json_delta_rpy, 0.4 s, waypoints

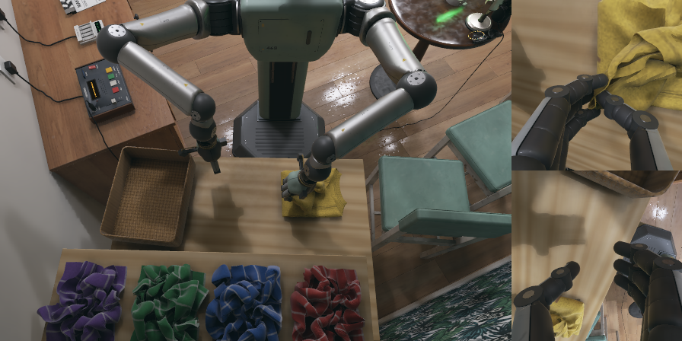R 475 -253 897, 1 0 -100, -94 -34 -1, 41, tips 0 -30 145, 23 29 147, 0 29 147, -23 29 147. L 570 11 852, -1 -26 -96, 1 96 -26, 0, tips 0 8 145, 23 3 145, 0 -9 149, -23 -1 145. Base. Camera 958 -72 2008, -38 -3 -93, -2 100 -3

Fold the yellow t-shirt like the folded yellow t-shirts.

{"right": {"position": {"x": 0.1, "y": -0.1, "z": 0.0}, "thumb": {"thumb_x": 0.0, "thumb_y": 0.3, "thumb_z": -0.1}, "index": {"index_x": 0.0, "index_y": -0.4, "index_z": -0.1}, "middle": {"middle_x": 0.0, "middle_y": 0.1, "middle_z": -0.1}, "ring": {"ring_x": 0.0, "ring_y": 0.4, "ring_z": 0.3}}, "left": {"position": {"x": -2.8, "y": -37.9, "z": -1.7}, "rotation": {"roll": -6.3, "pitch": -0.3, "yaw": 0.0}, "thumb": {"thumb_x": 0.0, "thumb_y": -8.4, "thumb_z": -4.0}, "index": {"index_x": 0.0, "index_y": -0.2, "index_z": -0.2}, "middle": {"middle_x": 0.0, "middle_y": 10.7, "middle_z": -4.4}, "ring": {"ring_x": 0.0, "ring_y": 0.2, "ring_z": -0.2}}}
